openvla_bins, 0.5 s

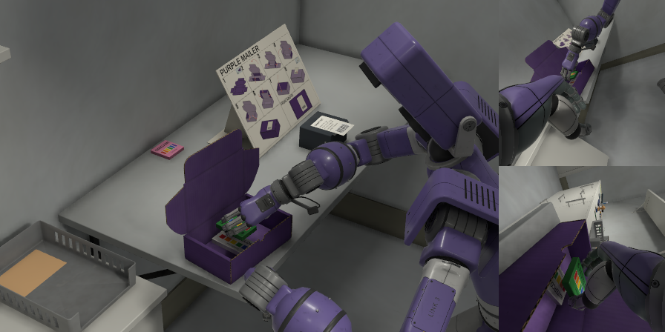R -30 150 1975, -56 36 74, -64 37 -67, 51, tips 16 12 124, 21 80 126, 4 77 125, -13 71 121. L 35 295 1623, 0 73 68, 5 68 -73, 30, tips 15 -24 124, 21 -70 125, 4 -70 125, -13 -70 121. Base. Camera 1273, 0 -84 -54

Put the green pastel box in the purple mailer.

126 151 143 128 128 128 97 128 122 129 128 132 129 128 130 129 128 128 128 128 128 128 128 128 128 81 128 128 128 128 128 128 128 128 128 128 128 128 128 128 128
